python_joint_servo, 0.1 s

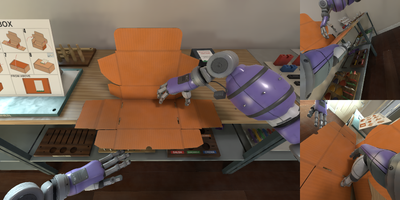R joints 73 38 -44 98 76 -72 -43, 525 -94 897, 16 0 -99, 14 99 2, 88, tips 15 -4 124, 21 99 126, 4 99 125, -12 99 122. L joints -10 47 -6 127 72 -32 -51, 285 149 763, 19 -26 -95, -53 78 -32, 29, tips 55 -104 74, 27 -143 97, 4 -153 102, -18 -145 98. Torso joints 421. Base. Head 0 48. Camera 169 0 1301, 67 0 -74, 0 -100 0
right.servo_j([1.275, 0.659, -0.774, 1.717, 1.328, -1.265, -0.750])
right.gripper.move(0.088)
right.move_thumb(0.015, -0.004, 0.124)
right.move_index(0.021, 0.099, 0.126)
right.move_middle(0.004, 0.099, 0.125)
right.move_ring(-0.012, 0.099, 0.122)
left.servo_j([-0.183, 0.823, -0.105, 2.225, 1.264, -0.559, -0.888])
left.gripper.move(0.029)
left.move_thumb(0.055, -0.104, 0.074)
left.move_index(0.027, -0.143, 0.097)
left.move_middle(0.004, -0.153, 0.102)
left.move_ring(-0.018, -0.145, 0.098)
torso.move(0.421)
base.move(0.000, 0.000, 0.000)
head.move(0.001, 0.836)

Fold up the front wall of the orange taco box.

right.servo_j([1.274, 0.579, -0.821, 1.653, 1.265, -1.204, -0.844])
right.move_thumb(0.015, -0.005, 0.124)
right.move_index(0.021, 0.099, 0.125)
right.move_middle(0.004, 0.098, 0.125)
right.move_ring(-0.013, 0.099, 0.122)
left.servo_j([-0.050, 0.755, -0.154, 2.205, 1.150, -0.656, -0.775])
left.move_thumb(0.056, -0.104, 0.074)
torso.move(0.420)
